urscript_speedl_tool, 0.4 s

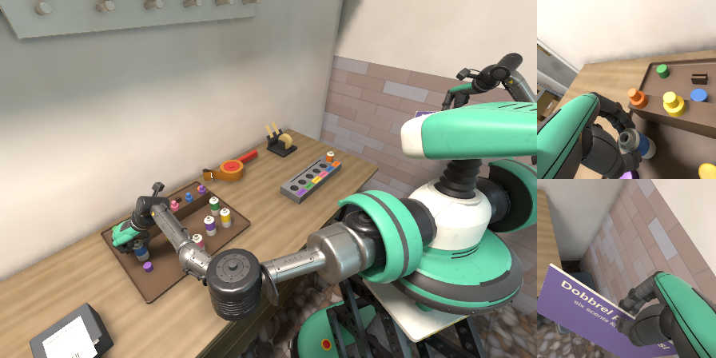R 681 375 855, 0 100 0, -1 0 100, 0, tips 16 39 124, 24 52 126, 6 53 125, -10 43 56, -22 42 51. L -404 646 454, -3 100 4, 100 2 8, 27, tips 15 -23 124, 24 -65 125, 6 -65 125, -10 -40 62, -21 -39 56. Base. Camera 717, 1 63 77, 100 -2 0

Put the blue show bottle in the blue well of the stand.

speedl(in_tool([0.000, 0.000, 0.000, 0.00, 0.00, 0.00]), a=5) # right
rq_move(255) # right
set_thumb([0.000, 0.000, 0.000]) # right
set_index([0.000, 0.000, 0.000]) # right
set_middle([0.000, 0.000, 0.000]) # right
set_ring([0.000, 0.000, 0.000]) # right
set_little([0.000, 0.000, 0.000]) # right
speedl(in_tool([0.020, 0.022, -0.122, 0.00, 0.00, 0.02]), a=5) # left
rq_move(223) # left
set_thumb([0.000, 0.000, 0.000]) # left
set_index([0.000, 0.000, 0.000]) # left
set_middle([0.000, 0.000, 0.000]) # left
set_ring([0.000, -0.002, -0.006]) # left
set_little([-0.001, 0.000, -0.004]) # left
set_base([0.000, 0.000, 0.000])
